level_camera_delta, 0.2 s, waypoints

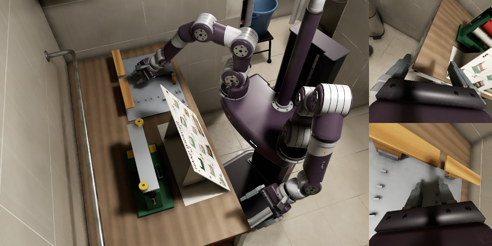R -272 1093 1117, -67 72 16, -50 -60 62, 41. L 203 1042 398, -71 69 -15, -47 -29 83, 94. Base. Camera 1170, -2 80 60, 100 3 0

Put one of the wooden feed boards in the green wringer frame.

R489499525508489514500 L500500500 B500500500
